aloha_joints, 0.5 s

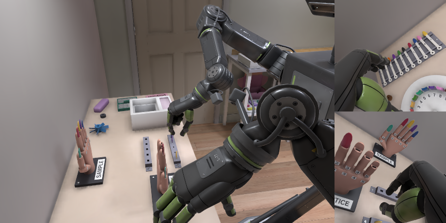R joints 124 28 -121 125 -117 73 -67, 460 -92 179, 12 0 -99, 98 -17 12, 6, tips 15 32 125, 15 62 126, 6 43 73, -10 40 66, -22 40 58. L joints 69 54 -35 109 63 -102 37, 495 298 270, 0 0 -100, -100 0 0, 96, tips 15 12 123, 21 -106 124, 4 -106 125, -13 -107 122, -28 -104 102. Torso joints 354. Base. Camera 569 554 609, -10 -87 -47, -99 13 -3
[1.213, 0.948, -0.607, 1.911, 1.097, -1.783, 0.642, 1.00, 0.015, 0.012, 0.123, 0.021, -0.106, 0.124, 0.004, -0.106, 0.125, -0.013, -0.107, 0.122, -0.028, -0.104, 0.102, 2.170, 0.482, -2.111, 2.180, -2.045, 1.272, -1.171, 0.06, 0.015, 0.032, 0.125, 0.015, 0.062, 0.126, 0.006, 0.043, 0.073, -0.010, 0.040, 0.066, -0.022, 0.040, 0.058, 0.354, 0.000, 0.000, 0.000]

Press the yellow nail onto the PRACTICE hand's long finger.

[1.211, 0.950, -0.607, 1.912, 1.097, -1.783, 0.642, 1.00, 0.015, 0.012, 0.123, 0.021, -0.106, 0.124, 0.004, -0.106, 0.125, -0.013, -0.107, 0.122, -0.028, -0.104, 0.102, 1.927, 0.676, -2.214, 2.262, -2.418, 1.279, -1.132, 0.06, 0.015, 0.032, 0.125, 0.015, 0.062, 0.126, 0.006, 0.043, 0.073, -0.010, 0.040, 0.066, -0.021, 0.039, 0.059, 0.354, 0.000, 0.000, 0.000]
